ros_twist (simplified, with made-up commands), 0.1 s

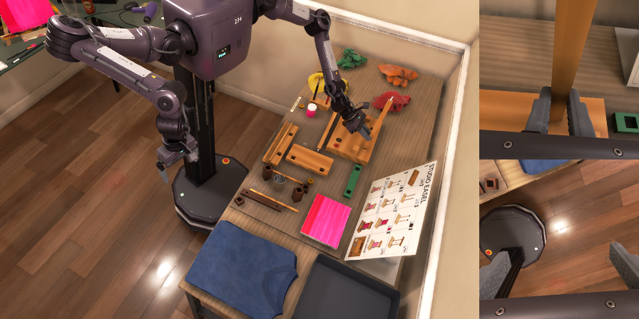R 322 -401 1147, 0 0 -100, 0 -100 0, 110. L 619 421 900, 78 23 -58, 29 -96 0, 17. Base. Camera 865 -723 2000, -41 45 -80, 71 70 3

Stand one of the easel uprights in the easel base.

right_twist: {linear: {x: 0.000, y: 0.000, z: 0.000}, angular: {x: 0.00, y: 0.00, z: 0.00}}
right_gripper: {position: 0.110}
left_twist: {linear: {x: 0.006, y: 0.003, z: -0.002}, angular: {x: 0.00, y: 0.00, z: 0.00}}
left_gripper: {position: 0.000}
cmd_vel: {linear: {x: 0.000, y: 0.000}, angular: {z: 0.00}}
